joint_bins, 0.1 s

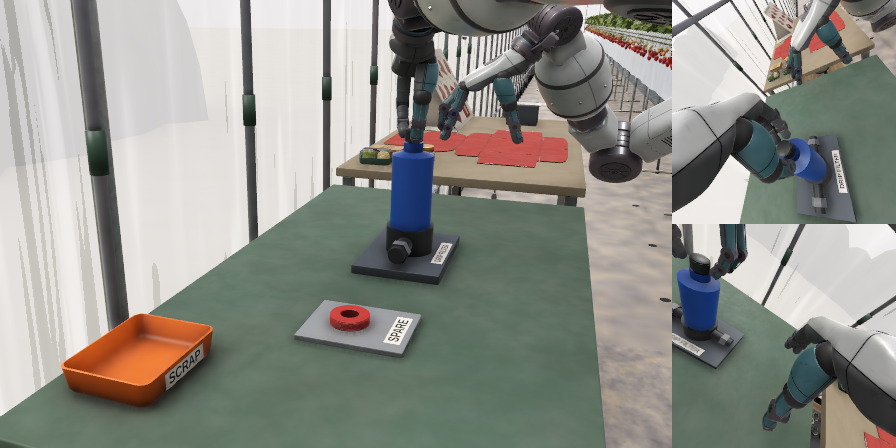R joints 76 36 -27 128 38 -111 44, 670 -180 954, 0 0 -100, 100 0 0, 119, tips 21 -14 152, 30 130 154, 6 130 155. L joints 137 43 -100 99 110 -53 -18, 762 58 995, 1 2 -100, -36 93 1, 39, tips 21 -28 153, 34 -88 154, 9 -88 154. Torso joints 344. Base. Camera 556 1124 1171, 29 -91 -31, -95 -31 1

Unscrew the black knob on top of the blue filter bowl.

127 128 128 128 128 129 128 255 128 128 128 128 128 128 128 128 128 122 122 135 116 142 109 93 84 128 128 128 128 128 128 128 128 128 129 128 128 128
